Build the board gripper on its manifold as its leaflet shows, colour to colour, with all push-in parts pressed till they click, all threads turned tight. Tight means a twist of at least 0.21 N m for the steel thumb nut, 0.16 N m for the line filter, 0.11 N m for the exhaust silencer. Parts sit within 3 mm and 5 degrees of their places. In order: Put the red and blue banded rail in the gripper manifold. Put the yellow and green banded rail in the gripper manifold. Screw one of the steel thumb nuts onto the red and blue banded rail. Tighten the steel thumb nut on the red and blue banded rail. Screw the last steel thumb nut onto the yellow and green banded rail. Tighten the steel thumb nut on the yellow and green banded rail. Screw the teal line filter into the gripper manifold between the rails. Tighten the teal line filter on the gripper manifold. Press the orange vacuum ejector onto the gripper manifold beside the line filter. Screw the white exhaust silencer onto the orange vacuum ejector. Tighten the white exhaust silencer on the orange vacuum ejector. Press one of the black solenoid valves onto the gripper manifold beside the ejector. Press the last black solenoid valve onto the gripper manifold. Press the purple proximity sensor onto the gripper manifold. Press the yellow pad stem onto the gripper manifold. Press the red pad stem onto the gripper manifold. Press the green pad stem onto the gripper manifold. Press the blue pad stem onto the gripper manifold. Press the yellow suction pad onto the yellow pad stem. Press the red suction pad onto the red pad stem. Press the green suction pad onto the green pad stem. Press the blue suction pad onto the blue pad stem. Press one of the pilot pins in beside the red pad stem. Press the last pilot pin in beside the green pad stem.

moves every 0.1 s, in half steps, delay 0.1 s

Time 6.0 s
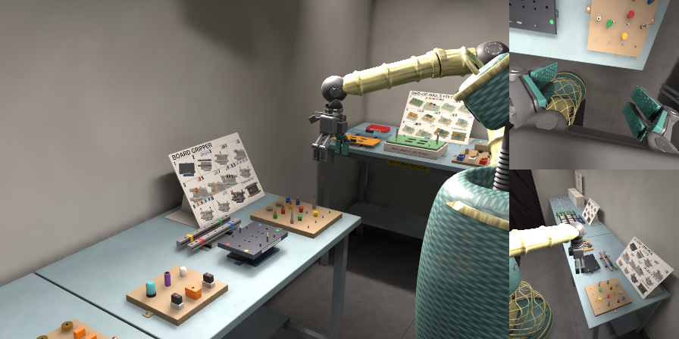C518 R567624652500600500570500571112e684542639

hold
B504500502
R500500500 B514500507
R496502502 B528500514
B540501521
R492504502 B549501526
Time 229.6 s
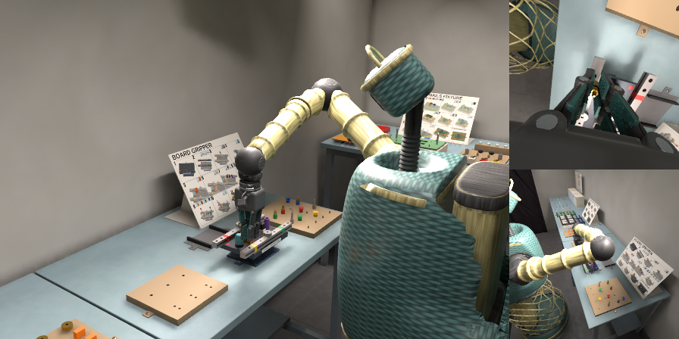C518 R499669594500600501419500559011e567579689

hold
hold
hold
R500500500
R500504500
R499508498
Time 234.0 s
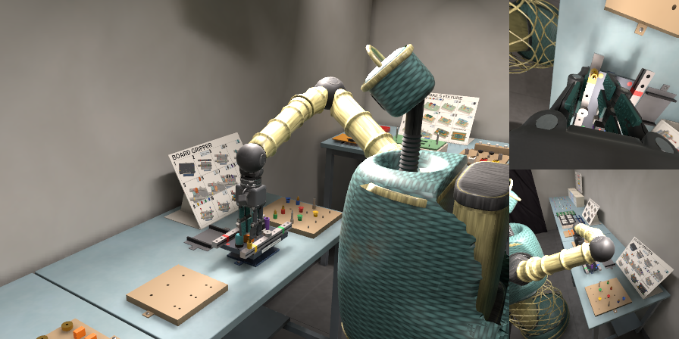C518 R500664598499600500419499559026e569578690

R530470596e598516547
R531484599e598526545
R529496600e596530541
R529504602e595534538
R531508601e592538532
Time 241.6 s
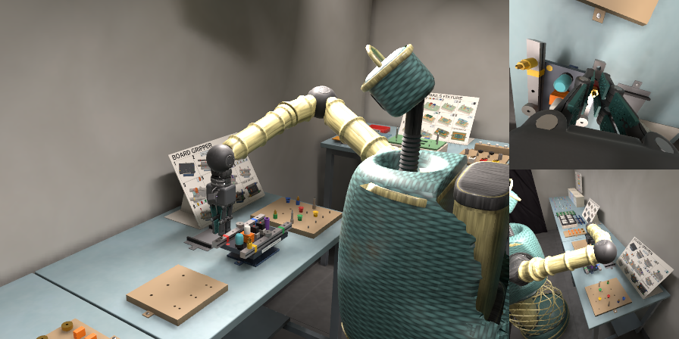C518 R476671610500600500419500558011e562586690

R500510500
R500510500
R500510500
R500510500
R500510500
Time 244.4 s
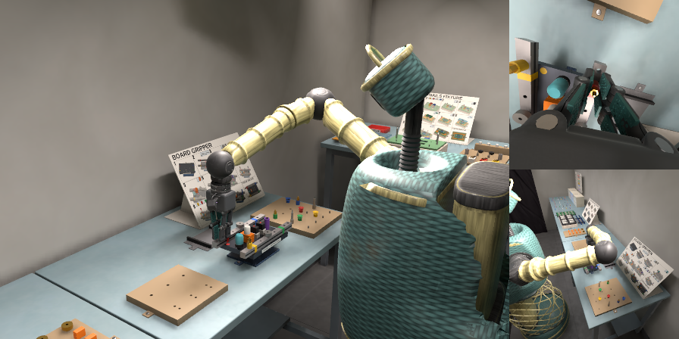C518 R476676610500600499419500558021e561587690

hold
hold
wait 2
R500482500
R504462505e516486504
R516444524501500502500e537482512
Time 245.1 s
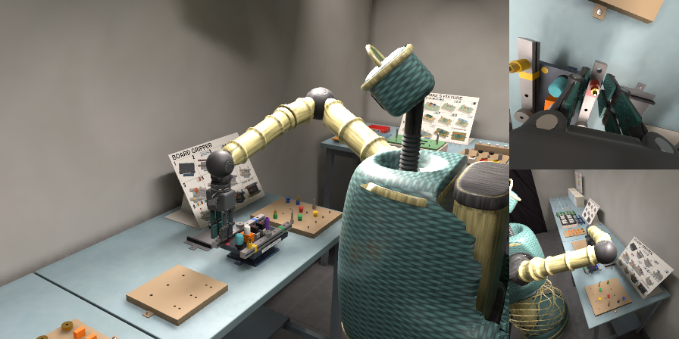C518 R476674611500600499419501558026e561586690

R529438546e560482523
R542450567e580490534
R550470581e590502539
R554486588e592514541
R554496588e591520539
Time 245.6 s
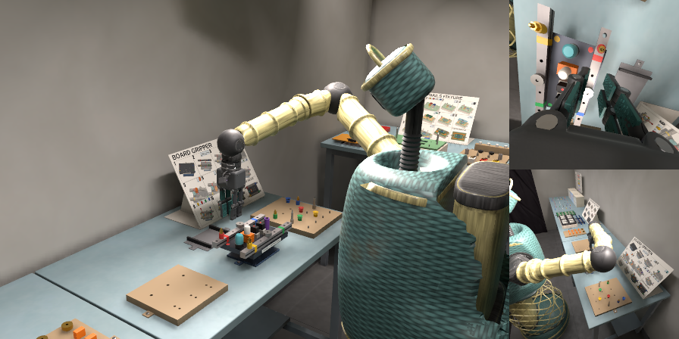C518 R485661624499600500419499558026e579583697

R556506587e590526535
R556512587e589532531
R554518588e588532527
R554522586e586530522
R554524586e586536520
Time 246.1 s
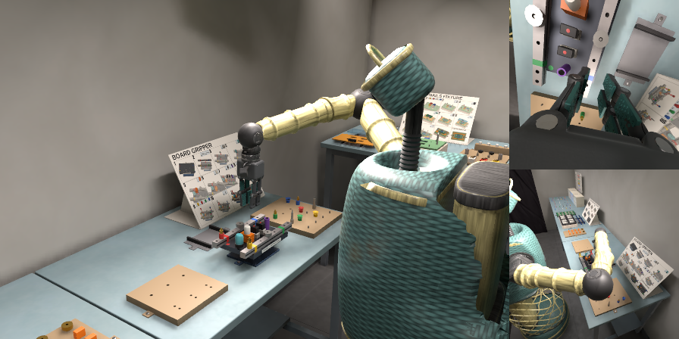C518 R500663649499600499419500558026e605591707

R553526584e583540516
R553532584e581540513
R553536582e578540509
R548538575e569538506
R544542568e559536503
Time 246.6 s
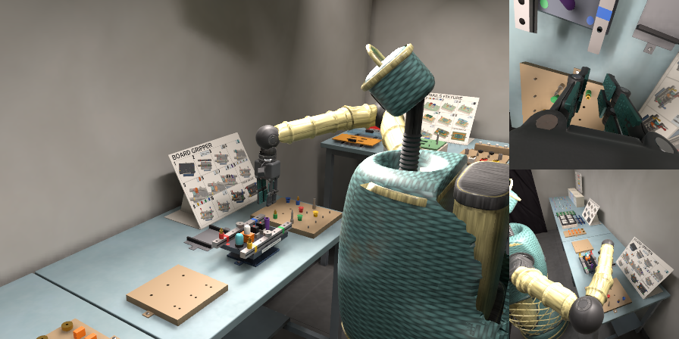C518 R515671672499600499419500558026e629602711

R529538547e542526502
R516528526e519518500
R505514511e504510501
hold
hold
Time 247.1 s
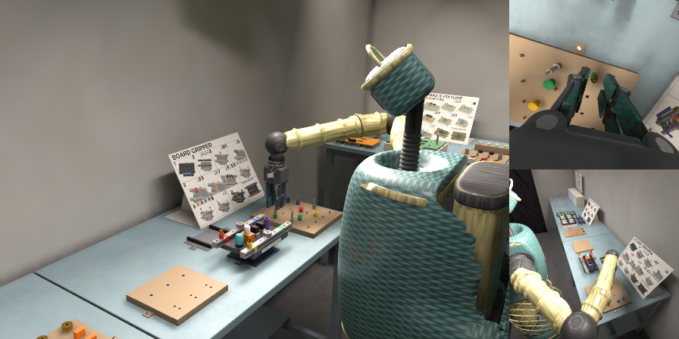C518 R522680684499600499419500558026e639609712

R499500498
hold
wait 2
R499500496
hold
hold
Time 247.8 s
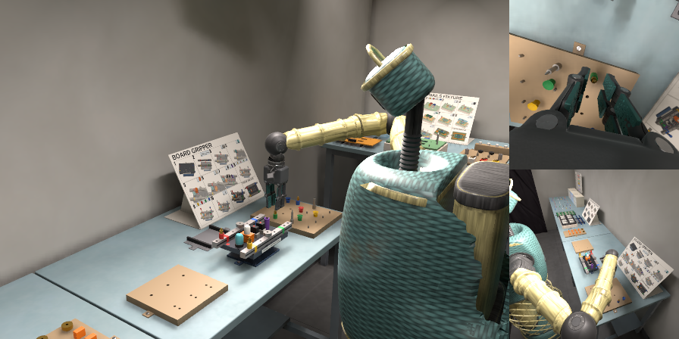C518 R522680684499600500419500558026e639608712

hold
R500510500
R500524500
R499538498
R499544498
R499538498
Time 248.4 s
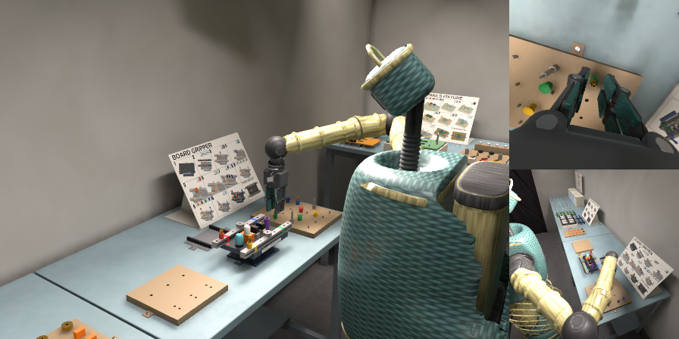C518 R522685684500600500419500558026e638610712

R499526498
R499512498
hold
hold
R500498500500500500474
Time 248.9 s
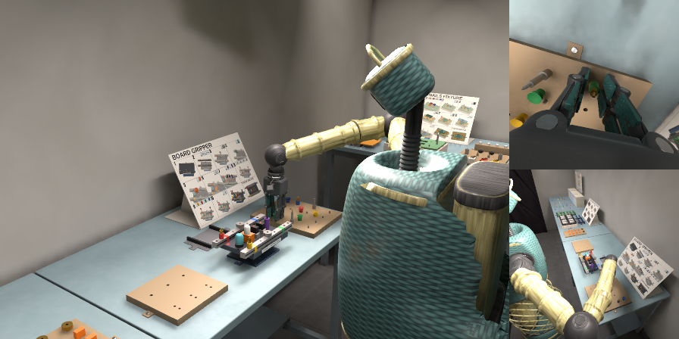C518 R522691684500600500419500558026e637611712

hold
R499500498
hold
hold
hold
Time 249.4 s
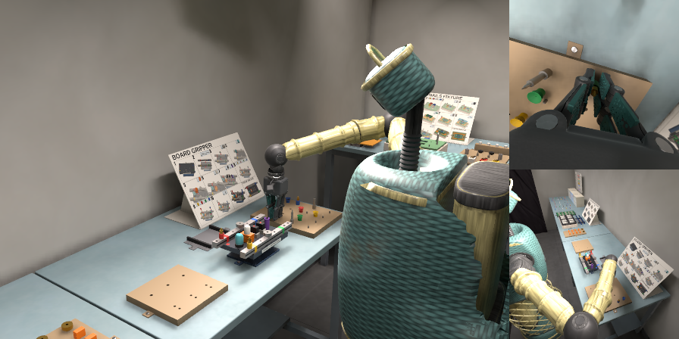C518 R522691684500600500419500559011e637611712

R499482498
R500464494e501494497
R502452479e501490497
R503448457500500500500e497484497
R507448433e491476497
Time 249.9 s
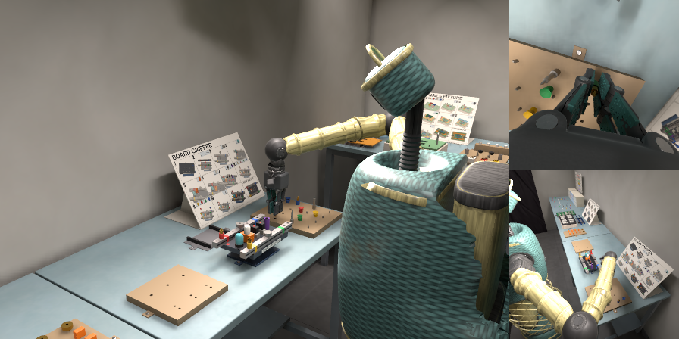C518 R522683681499600500419500558011e638609712

R509450414e482472495
R510456403e474472496
R511462398
R512466396
R512472396
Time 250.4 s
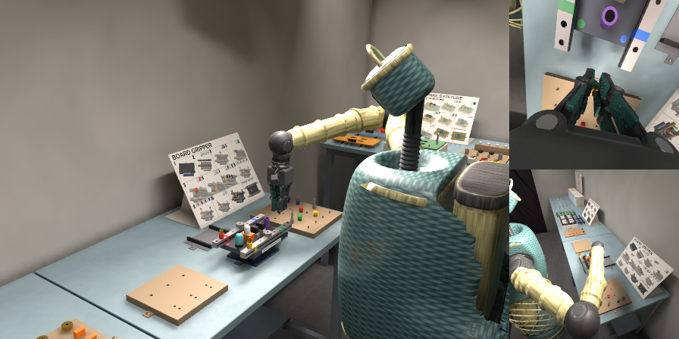C518 R525671656499600501419499559011e632602711

R512482402e451470492
R508492416e455478495
R504508446
R502520474
R501516491
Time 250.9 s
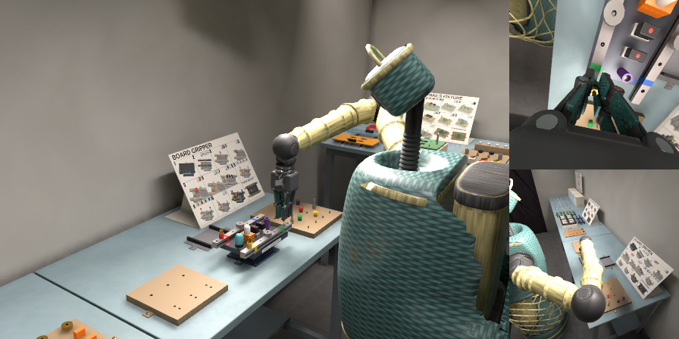C518 R527669635500600501419500558011e621594709

hold
hold
R499500498
R499504498
R500506500
R500508500
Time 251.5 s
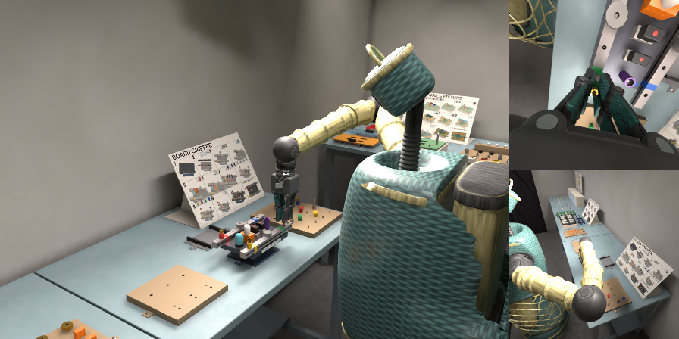C518 R527671635500600500419500558011e620595709

R499508498
R499510498
R500510500
R499512498
R499510498
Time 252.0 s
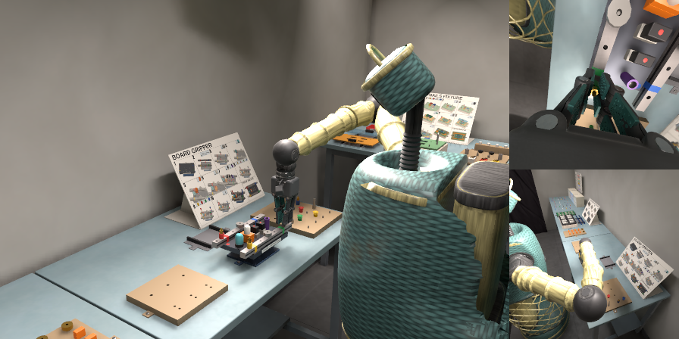C518 R527673635500600500419500558011e619595709

R499510498
R499510498
R499508498
R499514498
R499518498
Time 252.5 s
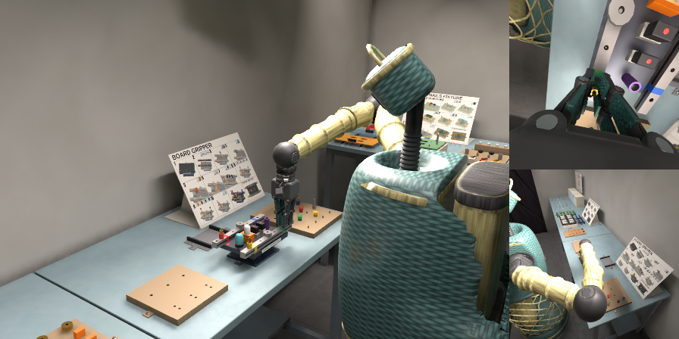C518 R527675635500600500419500559011e619596710

R499520498
R497500499
hold
hold
hold
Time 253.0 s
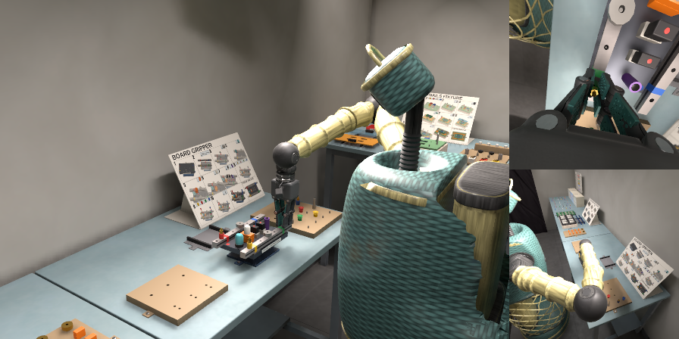C518 R527675635500600500419500559011e619596710

hold
hold
hold
R499498498
R499496498
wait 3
R499498498500500500515
R499500498
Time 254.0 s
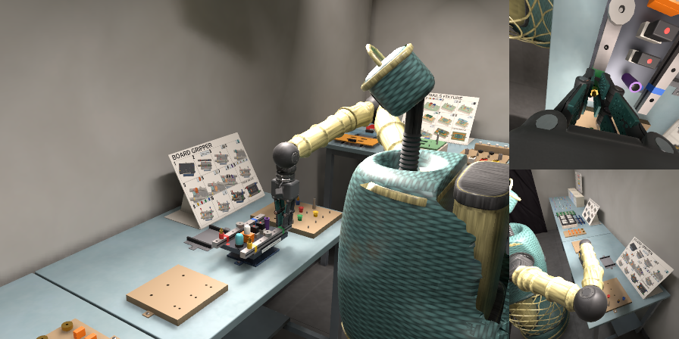C518 R527675635500600500419500558011e619595710

hold
hold
hold
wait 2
R499484498
R500468500
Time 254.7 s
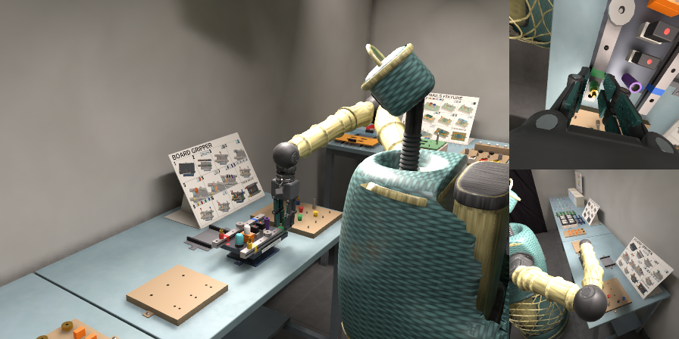C518 R527675635500600500419500558026e619595710

R500458500
R499456504e514490498
R504462526
R512474553
R519484576
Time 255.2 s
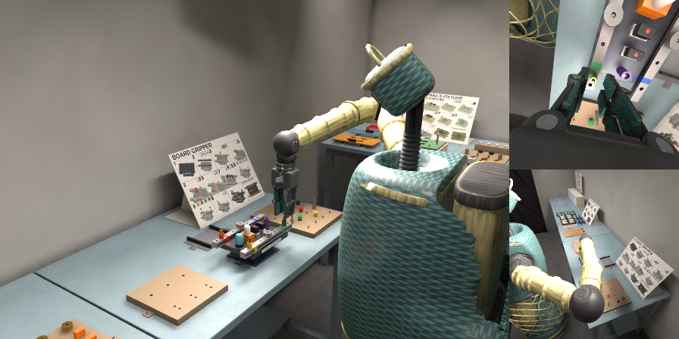C518 R528665637500600500419500558026e624593709

R522494592e580542507
R522502598
R522508600
R522512598
R522512598
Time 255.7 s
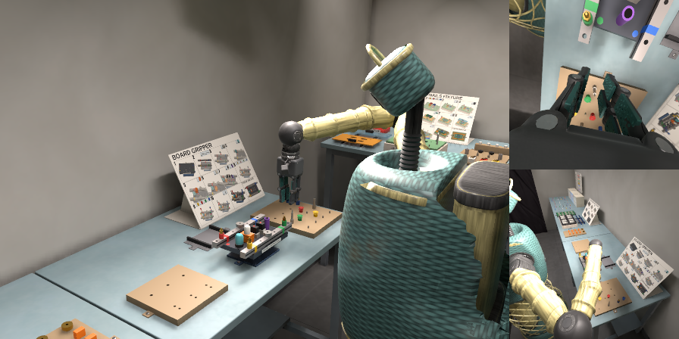C518 R534664662500600499419500558026e644603710

R522514598e553540496
R522518598e547542496
R522522598
R521522596
R521522596502502499500
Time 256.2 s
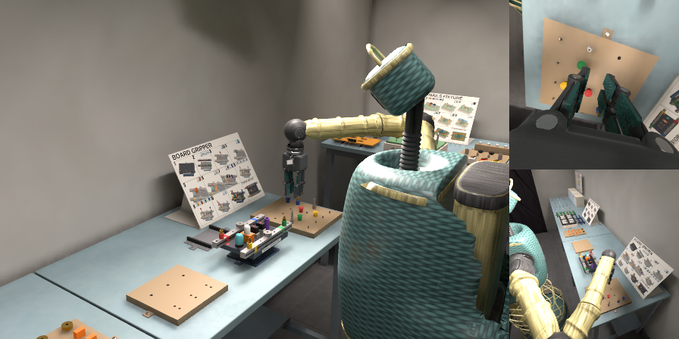C518 R540668689500600499419500558026e659613708

R521526594
R519530588
R518532578
R513530555
R506526532
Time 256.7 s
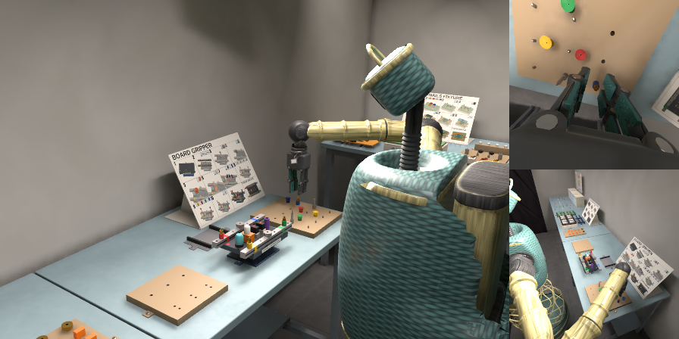C518 R546676713500600499419501559026e666619707

R502516512
R499504503
hold
hold
R499512498
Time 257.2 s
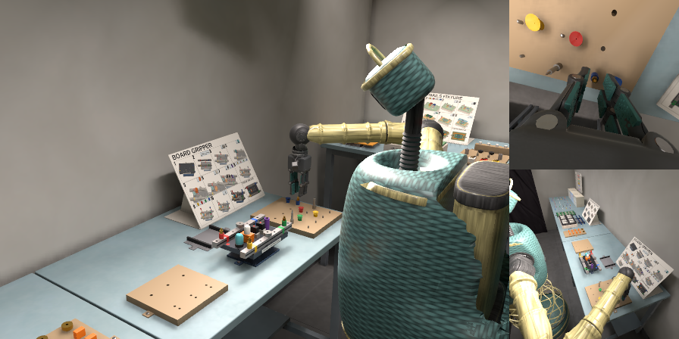C518 R547680718500600500419500559026e667620706

R497526499
R497538499
R497542499
R499536498
R501524497
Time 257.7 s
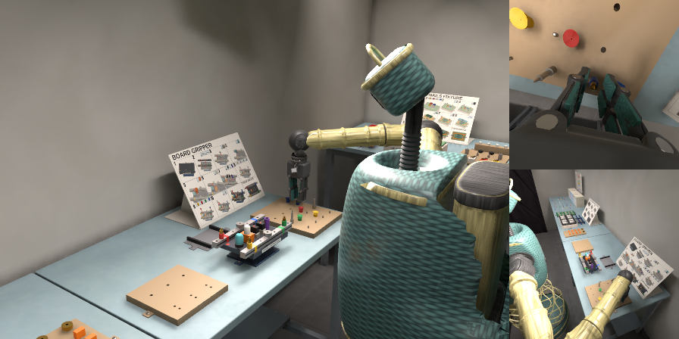C518 R546687718500600500419500559026e666620707

R501512497
hold
hold
R499498498500500500474
hold
